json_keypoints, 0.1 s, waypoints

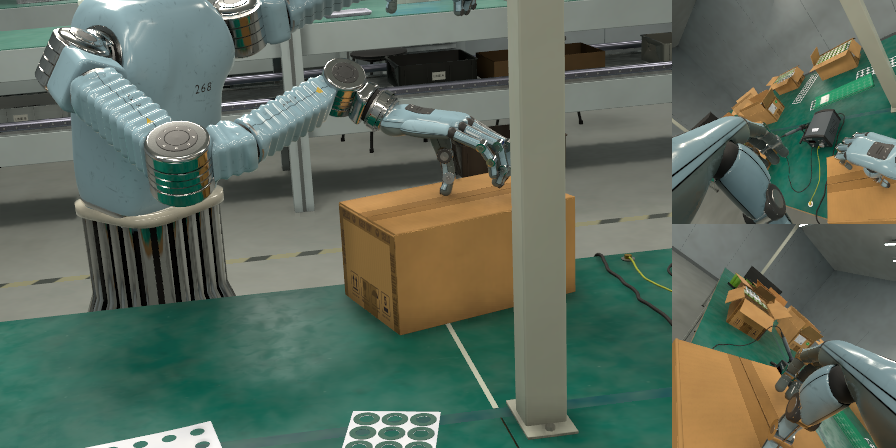R 624 101 177, 19 7 -98, 92 33 21, 68, tips 16 47 128, 25 131 128, 6 131 128, -11 132 123, -27 134 106. L 491 197 425, 0 0 -100, -100 0 0, 108, tips 16 -23 126, 25 -155 127, 6 -155 127, -11 -156 122, -28 -156 103. Camera 1467 -1260 631, -60 74 -30, 79 61 -7
{"right": {"points": [601.2, 93.0, 294.3, 584.1, 86.7, 167.8, 664.8, 115.8, 185.9], "thumb": [15.5, 46.6, 127.6], "index": [25.2, 130.8, 127.5], "middle": [6.5, 130.8, 127.7], "ring": [-11.2, 132.2, 122.6], "little": [-27.4, 134.3, 106.4]}, "left": {"points": [490.6, 197.1, 545.3, 426.5, 197.0, 425.3, 554.5, 197.0, 425.2], "thumb": [16.1, -22.9, 126.4], "index": [24.9, -155.2, 127.3], "middle": [6.5, -155.1, 127.3], "ring": [-11.3, -155.8, 122.4], "little": [-27.9, -155.7, 103.1]}}

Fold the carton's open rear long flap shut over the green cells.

{"right": {"points": [601.9, 92.9, 309.3, 583.9, 86.1, 182.7, 666.1, 116.0, 201.0], "thumb": [15.6, 42.7, 126.7], "index": [25.2, 133.9, 127.5], "middle": [6.5, 133.8, 127.7], "ring": [-11.2, 134.8, 122.6], "little": [-27.4, 137.4, 106.4]}, "left": {"points": [490.5, 196.7, 545.3, 426.5, 196.7, 425.4, 554.5, 196.6, 425.3]}}
